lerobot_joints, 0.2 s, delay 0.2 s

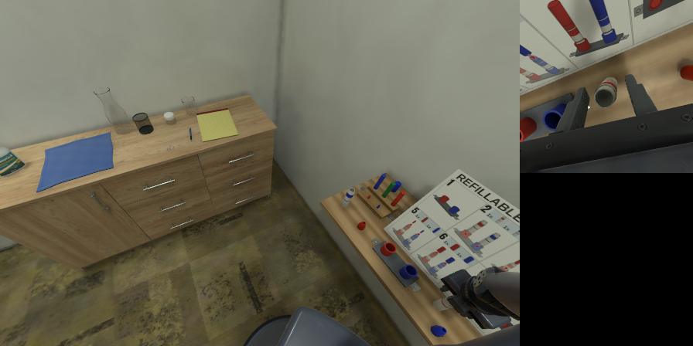R joints 23 31 118 -17 13 -151, 406 -163 77, 26 -19 -95, -58 -81 0, 50. Torso joints 549. Base. Camera 4 198 732, 54 38 -75, 58 -81 0
{"j1.pos": 23.0, "j2.pos": 31.3, "j3.pos": 117.6, "j4.pos": -17.2, "j5.pos": 13.2, "j6.pos": -151.4, "grip.pos": 46, "t1.pos": 549.4, "forward.pos": 0.0, "left.pos": 0.0, "turn_left.pos": 0.0}

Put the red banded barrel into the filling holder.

{"j1.pos": 22.9, "j2.pos": 31.3, "j3.pos": 117.5, "j4.pos": -17.2, "j5.pos": 13.3, "j6.pos": -151.2, "grip.pos": 6, "t1.pos": 549.4, "forward.pos": 0.1, "left.pos": 0.2, "turn_left.pos": 0.0}
